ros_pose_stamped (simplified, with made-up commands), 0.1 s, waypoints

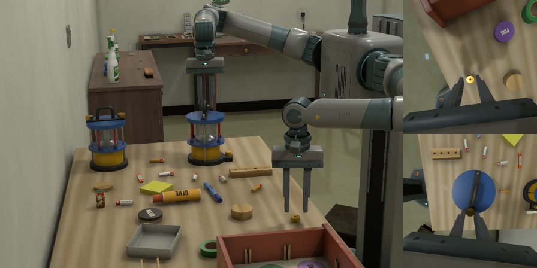R 542 -168 185, 0 0 -100, 95 -32 0, 25. L 487 453 48, 0 0 -100, 93 -37 0, 36. Base. Camera 1109 1728 688, -26 -92 -30, -96 28 -3
right_pose: {position: {x: 0.5423, y: -0.1678, z: 0.1847}, orientation: {x: 0.812, y: 0.584, z: -0.001, w: 0.000}}
right_gripper: {position: 0.0251}
left_pose: {position: {x: 0.4866, y: 0.4533, z: 0.0475}, orientation: {x: 0.826, y: 0.563, z: -0.002, w: 0.001}}
left_gripper: {position: 0.0365}
base: {forward: 0.0000, left: 0.0000, turn_left: 0.000}

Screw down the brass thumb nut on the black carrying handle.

right_pose: {position: {x: 0.5383, y: -0.1652, z: 0.1849}, orientation: {x: 0.940, y: 0.340, z: -0.002, w: 0.000}}
right_gripper: {position: 0.0206}
left_pose: {position: {x: 0.4864, y: 0.4537, z: 0.0479}, orientation: {x: 0.826, y: 0.563, z: -0.002, w: 0.000}}
base: {forward: 0.0001, left: 0.0004, turn_left: 0.000}
